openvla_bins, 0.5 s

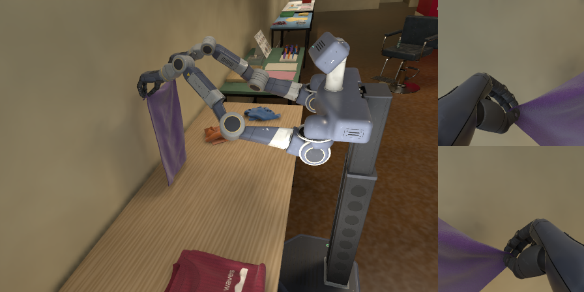R -228 -360 1381, -37 70 62, -88 -48 1, 0, tips 16 43 122, 21 58 126, 4 56 125, -12 51 122, -28 53 109. L -304 -224 1182, -36 70 61, 88 47 -2, 1, tips 18 -42 122, 21 -58 126, 4 -57 125, -13 -51 121, -28 -53 109. Base. Camera 1801, -9 -84 -54

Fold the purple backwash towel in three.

152 150 133 126 132 121 1 128 128 128 128 128 128 128 128 128 128 128 128 128 128 128 152 150 133 127 132 122 0 128 128 128 128 128 128 128 128 128 128 128 128 128 128 128 128 128 128
